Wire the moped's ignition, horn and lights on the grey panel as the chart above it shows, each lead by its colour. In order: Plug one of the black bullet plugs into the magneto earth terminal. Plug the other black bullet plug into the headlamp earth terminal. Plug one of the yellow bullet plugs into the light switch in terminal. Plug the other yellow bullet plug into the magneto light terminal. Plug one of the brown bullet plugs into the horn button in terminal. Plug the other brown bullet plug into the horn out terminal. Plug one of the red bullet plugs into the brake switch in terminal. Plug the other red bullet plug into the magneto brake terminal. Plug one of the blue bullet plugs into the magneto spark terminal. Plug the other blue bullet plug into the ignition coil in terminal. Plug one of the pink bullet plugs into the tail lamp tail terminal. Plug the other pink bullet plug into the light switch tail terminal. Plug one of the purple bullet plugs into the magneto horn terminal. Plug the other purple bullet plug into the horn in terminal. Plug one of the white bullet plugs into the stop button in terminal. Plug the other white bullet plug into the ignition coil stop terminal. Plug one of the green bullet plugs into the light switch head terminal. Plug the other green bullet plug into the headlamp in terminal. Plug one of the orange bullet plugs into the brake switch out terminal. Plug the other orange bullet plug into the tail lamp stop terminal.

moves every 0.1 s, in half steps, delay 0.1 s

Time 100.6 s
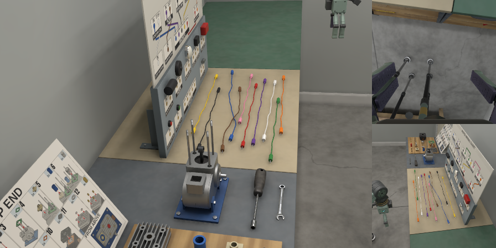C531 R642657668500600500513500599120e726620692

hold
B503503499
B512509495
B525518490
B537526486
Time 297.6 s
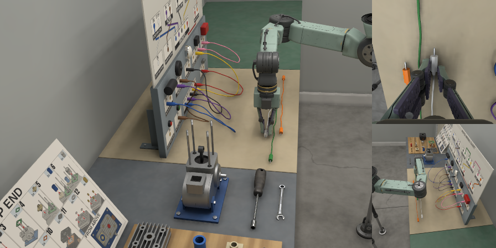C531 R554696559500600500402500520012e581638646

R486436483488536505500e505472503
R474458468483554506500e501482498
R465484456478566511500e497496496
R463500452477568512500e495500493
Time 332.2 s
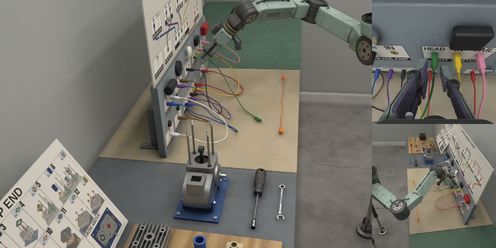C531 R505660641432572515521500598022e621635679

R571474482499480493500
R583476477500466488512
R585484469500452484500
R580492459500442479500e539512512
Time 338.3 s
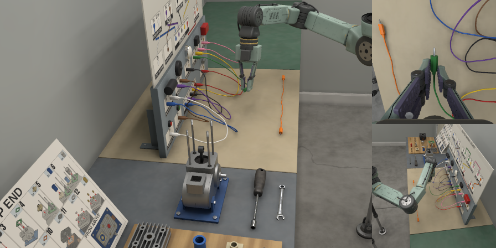C531 R541673597489597479410500543012e608637673

R479470534487564511500e541488520
R479470534489564512500e539480517
R477470533491566513500
R476468535491566516500
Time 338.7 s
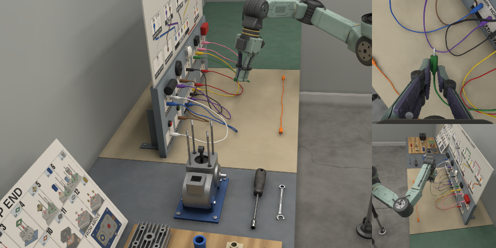C531 R536667604472593479439500580012e617634677

R475470537493566517500
R468474537495566518500e516464500
R445486538498564517500e490460485
R424498538499558513500e469468478
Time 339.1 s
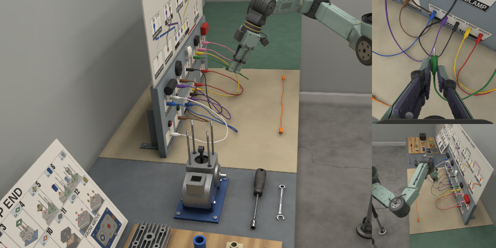C531 R531661611454588492482500598012e622628678

R414512535500544512500e456488476
R415520526501530510500e451498473
R425522520501520507500e454506475
R437520515502516505500e460506478
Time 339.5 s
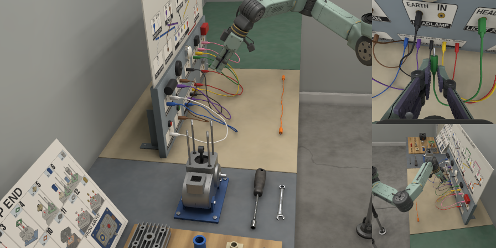C531 R515662618447584508515500599012e614624673

R457514511501510503500
R474510506501506503500
R489506503
R496502500500500500500
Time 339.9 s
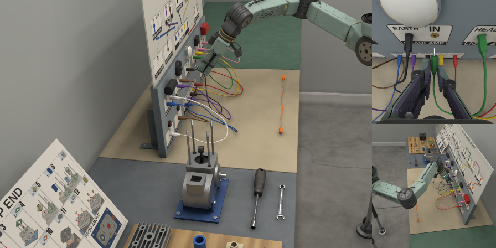C531 R504665621445583513524500597012e607626670

hold
hold
hold
R489498503
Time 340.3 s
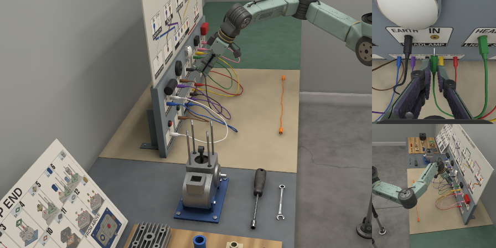C531 R504665621445583513524500597012e607626670

R478498506
R476498507
R479500505
R487500502
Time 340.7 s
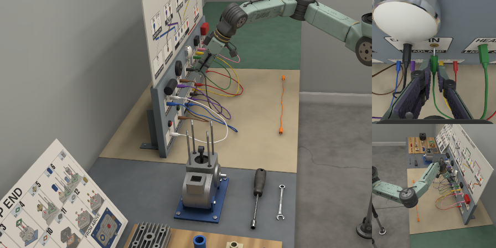C531 R500665622446583513524500597012e605626668

R493500501
R495498502501500503500
R497496501502500505500
R502490501502498508500
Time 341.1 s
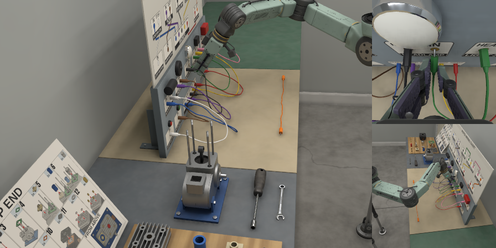C531 R499665622445582513524500597012e604627668

R504484500504498514500e519492511
R504480500505498516500e523490513
R504480500504498518500
R500480500502498517500
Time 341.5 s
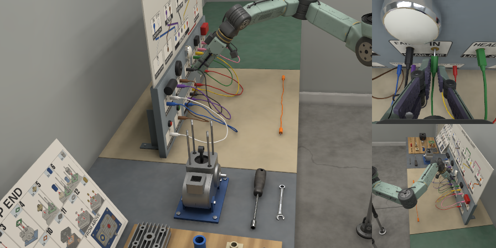C531 R500663622439578514522500597012e607626669

R497482501503498515500
hold
hold
R498494499
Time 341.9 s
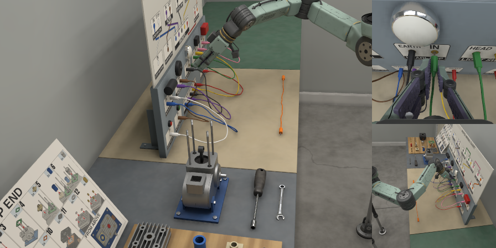C531 R500661622433573515521500598012e610626671

hold
hold
hold
hold
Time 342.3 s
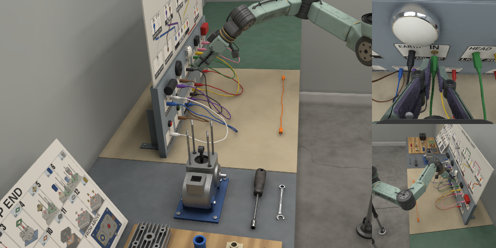C531 R500661622433573515522500598012e610626671

R493498501
R487498502
R484498505
R482500504
R482500504
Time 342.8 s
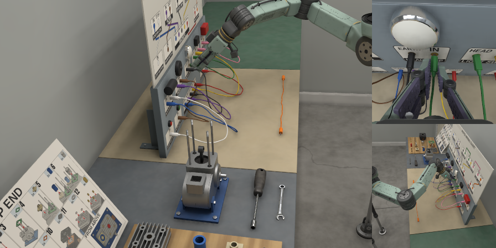C531 R499661623433573515521500598012e609626671

R479500505
hold
hold
hold
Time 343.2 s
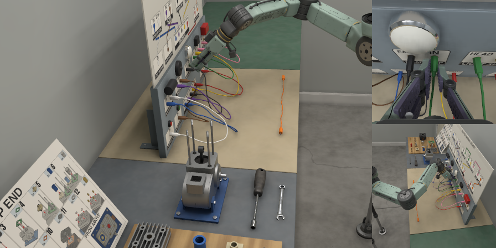C531 R498661623433573515521500598012e608627670

R495500502
R500498500
R503498499
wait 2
R501498498499500502510
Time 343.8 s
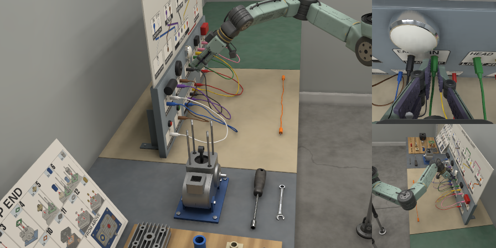C531 R498661623433572515521500598012e609627671

hold
hold
hold
R502500501
